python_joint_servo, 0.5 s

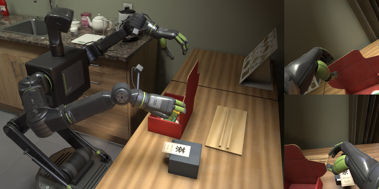R joints 95 41 -74 75 -102 42 -116, 694 -153 224, 33 71 -63, 94 -24 22, 30, tips 15 25 124, 24 70 125, 6 69 126, -10 40 66, -21 39 60. L joints 126 23 -91 82 60 -73 65, 619 75 342, 53 0 -85, -85 -2 -53, 44, tips 15 -17 124, 21 -76 125, 4 -76 125, -12 -77 122, -28 -79 109. Torso joints 248. Base. Camera 899 -929 755, -35 78 -51, 91 41 1
right.servo_j([1.659, 0.715, -1.285, 1.305, -1.777, 0.736, -2.031])
right.gripper.move(0.030)
right.move_thumb(0.015, 0.025, 0.124)
right.move_index(0.024, 0.070, 0.125)
right.move_middle(0.006, 0.069, 0.126)
right.move_ring(-0.010, 0.040, 0.066)
right.move_little(-0.021, 0.039, 0.060)
left.servo_j([2.195, 0.407, -1.595, 1.430, 1.054, -1.278, 1.131])
left.gripper.move(0.044)
left.move_thumb(0.015, -0.017, 0.124)
left.move_index(0.021, -0.076, 0.125)
left.move_middle(0.004, -0.076, 0.125)
left.move_ring(-0.012, -0.077, 0.122)
left.move_little(-0.028, -0.079, 0.109)
torso.move(0.248)
base.move(0.000, 0.000, 0.000)

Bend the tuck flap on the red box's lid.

right.servo_j([1.660, 0.716, -1.284, 1.308, -1.778, 0.736, -2.029])
right.move_thumb(0.015, 0.024, 0.124)
right.move_middle(0.006, 0.070, 0.125)
right.move_ring(-0.010, 0.040, 0.067)
left.servo_j([2.089, 0.318, -1.632, 1.213, 1.020, -1.130, 1.063])
left.gripper.move(0.035)
left.move_thumb(0.015, -0.023, 0.124)
left.move_index(0.021, -0.073, 0.125)
left.move_middle(0.004, -0.075, 0.125)
left.move_ring(-0.012, -0.076, 0.122)
left.move_little(-0.028, -0.078, 0.109)
